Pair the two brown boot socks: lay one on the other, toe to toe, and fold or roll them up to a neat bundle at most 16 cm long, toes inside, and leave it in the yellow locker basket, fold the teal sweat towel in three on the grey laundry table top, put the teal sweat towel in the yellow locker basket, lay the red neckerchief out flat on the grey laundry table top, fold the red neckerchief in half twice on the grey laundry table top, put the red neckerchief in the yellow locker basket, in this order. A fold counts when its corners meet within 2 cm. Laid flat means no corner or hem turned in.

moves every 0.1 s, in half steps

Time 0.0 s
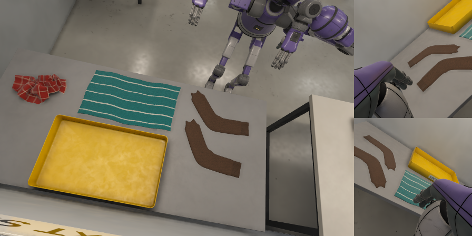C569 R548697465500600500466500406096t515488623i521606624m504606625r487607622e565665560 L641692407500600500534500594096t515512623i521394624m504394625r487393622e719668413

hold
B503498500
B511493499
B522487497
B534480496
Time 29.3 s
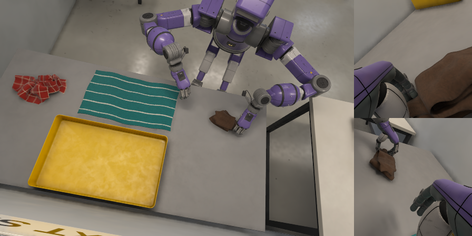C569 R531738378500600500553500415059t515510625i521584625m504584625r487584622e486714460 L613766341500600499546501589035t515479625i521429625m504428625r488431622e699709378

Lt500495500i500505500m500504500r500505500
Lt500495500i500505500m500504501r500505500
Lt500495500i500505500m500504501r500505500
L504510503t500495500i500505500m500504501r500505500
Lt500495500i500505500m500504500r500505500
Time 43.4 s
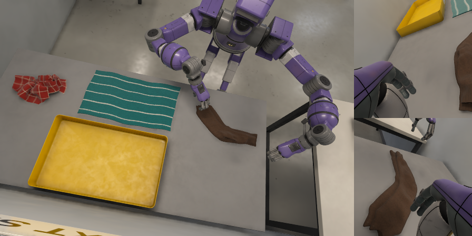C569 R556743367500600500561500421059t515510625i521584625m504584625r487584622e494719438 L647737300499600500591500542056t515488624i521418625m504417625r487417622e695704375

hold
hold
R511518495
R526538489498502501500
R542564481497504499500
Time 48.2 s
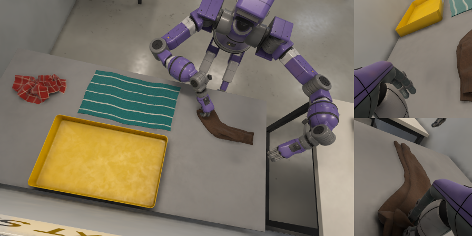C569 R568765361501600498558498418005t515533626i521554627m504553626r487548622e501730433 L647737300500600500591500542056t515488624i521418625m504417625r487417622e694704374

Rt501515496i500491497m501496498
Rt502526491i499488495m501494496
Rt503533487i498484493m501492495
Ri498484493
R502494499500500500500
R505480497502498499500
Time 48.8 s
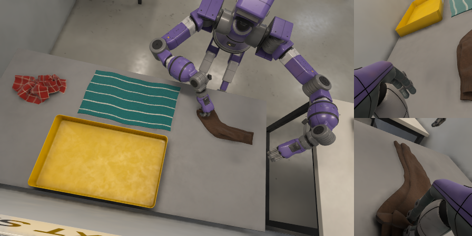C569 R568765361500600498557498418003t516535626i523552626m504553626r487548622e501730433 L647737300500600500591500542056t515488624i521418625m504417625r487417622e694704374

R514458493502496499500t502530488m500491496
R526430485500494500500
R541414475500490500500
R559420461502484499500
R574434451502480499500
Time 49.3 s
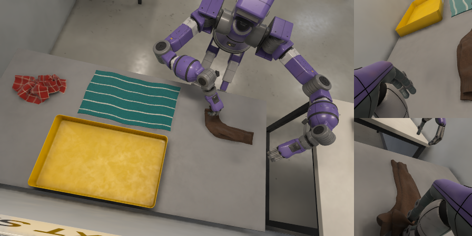C569 R577748356501600499564499423002t516535626i523552626m503553626r487548622e508722422 L647737300500600500591500542056t515488624i521418625m504417625r487417622e694704374

R585448446500478500500
R588464444498476501500e583464433
R591482441498476501500e592466438
R594498439500476500500
R594516439500476500500
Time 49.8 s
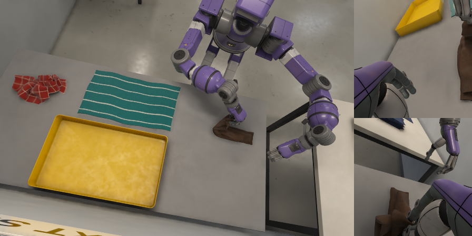C569 R600740340501600501579500439002t516535626i523552626m503553626r487547622e531714404 L647737300500600500591500542056t515488624i521418625m504417625r487417622e694704374

R589532441500476500500e609480463
R586550445498478501500e609472472
R572558452498482501500e605480482
R553562464498486501500e591494494
R530556476497492499500e563504500
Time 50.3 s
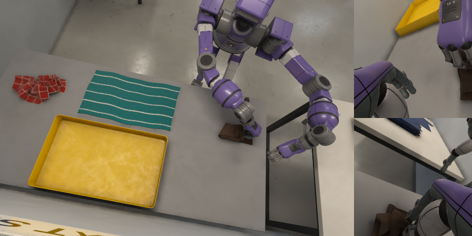C569 R621752327500600502589501455002t517535626i523552626m503553626r487547622e560709398 L647737300500600500591500542056t515488624i521418625m504417625r487417622e694704374

R519544484497496499500
R511534490498498501500
R510528493498498501500
R508522494
hold
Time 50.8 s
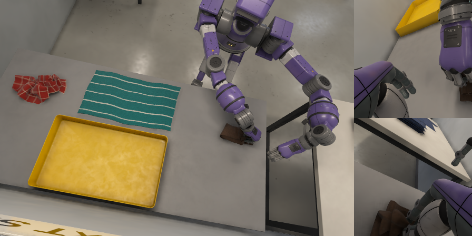C569 R624761325500600501590500457002t517535626i523552626m503553626r487547622e570711398 L647737300500600500591500542056t515488624i521418625m504417625r487417622e694704374

R499504498
hold
R500502500
hold
R500500500t501525490i497487495m501495497r500502500
R500496500t499507496i499506500m500508499r500510501
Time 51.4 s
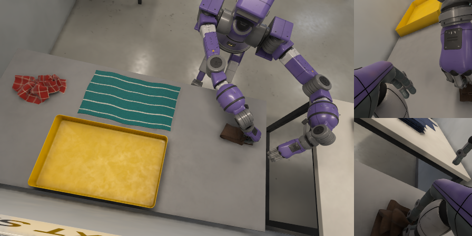C569 R624761324500600500590500457003t517536625i522553627m504553626r487549622e570712398 L647737300500600500591500542056t515488624i521418625m504417625r487417622e694704374

R500494500t498487499i499518500m500520500r499527501
R500494500t499478499i499522499m500523500r500526500
R500496500t499475500m501518500r501518499
R500496500t500487500i500512499r501509499
R500494500t500496500r500505499
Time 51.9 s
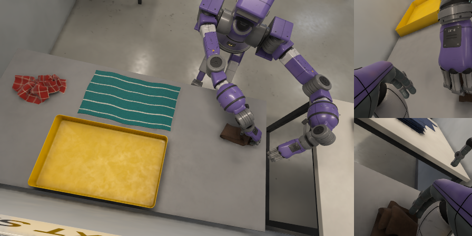C569 R624760324500600500590500457050t515513624i521578626m504579626r488578622e570711398 L647737300500600500591500542056t515488624i521418625m504417625r487417622e694704374

R500494500i500503500m500501500
R500492500t500501500
R500490500
R500494500500498500500
hold
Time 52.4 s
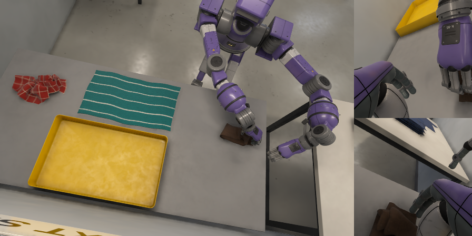C569 R624758324500600500591500458050t515514624i521580626m504579626r487580621e570710398 L647737300500600500591500542056t515488624i521418625m504417625r487417622e694704374

R500500500
hold
hold
R496482504500502500500 L503494492
R487462509e455480496 L504488487
R462450517499504498500e415468496 L503486483
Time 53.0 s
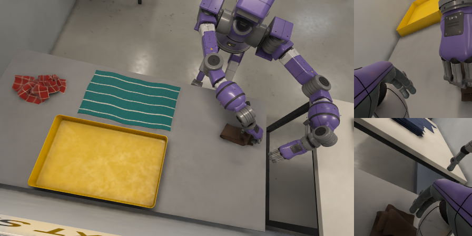C569 R622753326500600500590500457050t515514624i521580626m504579626r487580621e566708398 L648736298500600500591500542056t515488624i521418625m504417625r487417622e693703373

R440448528 L501488484
R421460538501504497500 L496492493
R407474543 L492498502500502500500
R403484543499502498500 L488504508500504500500
R403488543501502497500 L488506511500504500500
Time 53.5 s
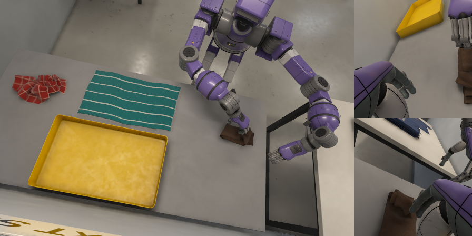C569 R600744336501600498589498454050t515514624i521580626m504579626r487580621e535704402 L646735297500600500592500540056t515488624i521418625m504417625r487417622e690703372

R400490542501502497500 L488506511500504500500
R410492539 L488506511500504500500
R428494530502502499500e438500538 L491506509
R450496521e460496527 L496504504500502500500
R476498510 L499502503
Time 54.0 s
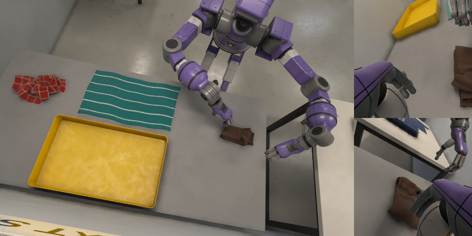C569 R581742344503600499588497453050t515514624i521580626m504579626r487580621e516705413 L643736299500600500593500538056t515488624i521418625m504417625r487417622e692704373

R493500504
hold
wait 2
B503505500
B507513500
B512521500
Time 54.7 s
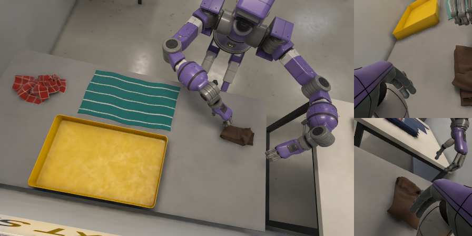C569 R582742343503600499588497453050t515514624i521580626m504579626r487580621e517705411 L645736298500600500593500537056t515488624i521418625m504417625r488417622e693704371

B514526500
B515528500
B514525500
B510518500
B505510500
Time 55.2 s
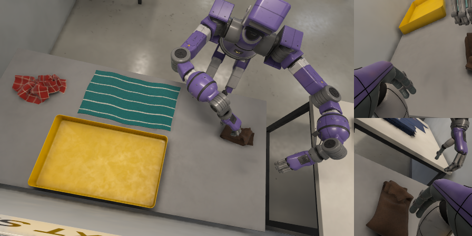C569 R592743330502600499588498453050t515514624i521580626m504579626r487580621e526705400 L655737286500600500593500538056t515488624i521418625m504417625r487417622e703704359

hold
hold
hold
L499500498
hold
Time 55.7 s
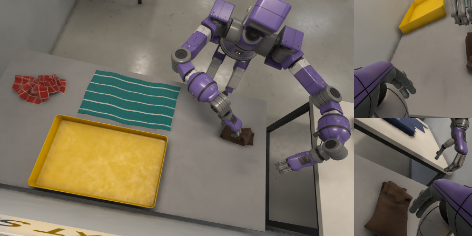C569 R592743330503600499588497453050t515514624i521580626m504579626r487580621e526705399 L655736286500600500593500538056t515488624i521418625m504417625r487417622e703704359

L500500500
R498500501
hold
hold
R507518501
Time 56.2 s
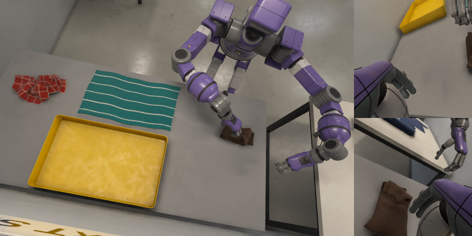C569 R592743330503600499588497453050t515514624i521580626m504579626r487580621e526705399 L655736286500600500593500537056t515488624i521418625m504417625r487417622e703704359

R517538503500498500500
R530564503
R538582503501498502500
R529578503
R519564502498498501500e510526497
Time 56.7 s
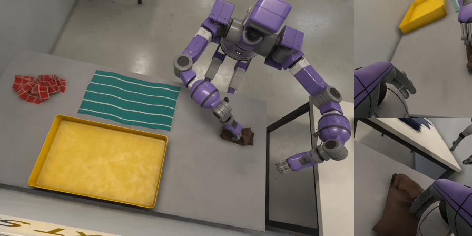C569 R600761331502600500589498454050t515514624i521580626m504579626r487580621e530714397 L655736286500600500593500538056t515488624i521418625m504417625r487417622e703704359

R507542501
R503526501
R500512500
R498510501
hold
Ri501501500
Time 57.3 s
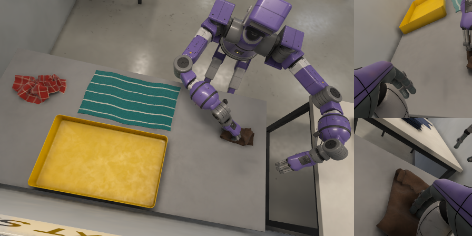C569 R600764331503600498589497455049t515514624i521579625m504578625r487580621e530716398 L655736286500600500593500538056t515488624i521418625m504417625r487417622e703704359

Rt500503500i501497500m500498500r500497500
Rt500505500i500495500m500495500r500495500
R498508501503500501500t500505500
Rt500504500i500495500m500495500r500495500
R496510502t500504500i500495500m500495500r500495500
Rt500504500i500495500r500495500
